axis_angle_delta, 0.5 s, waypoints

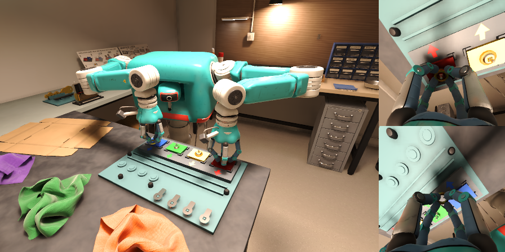R 426 96 876, 0 0 -100, -99 13 0, 14, tips 0 -13 121, 15 0 122, 0 15 122, -15 0 122. L 419 346 846, 1 -1 -100, 24 -97 1, 21, tips 0 16 123, 17 0 122, 0 -19 122, -17 0 123. Base. Camera 919 432 1221, -83 -33 -46, -36 93 -3

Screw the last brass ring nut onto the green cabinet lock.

right position: -3.1 1.8 -0.1; rotation: 0.02 0.01 1.00 20.6; gripper: 0.0; thumb: 0.0 1.1 -0.6; index: -2.0 0.0 -1.1; middle: 0.0 -2.0 -1.1; ring: 2.0 0.0 -1.2
left position: 0.1 0.1 -0.1; rotation: 0.02 -0.01 -1.00 62.7; gripper: 0.8; thumb: 0.0 0.1 0.0; index: 0.1 0.0 0.0; middle: 0.0 -0.1 0.0; ring: -0.1 0.0 0.0
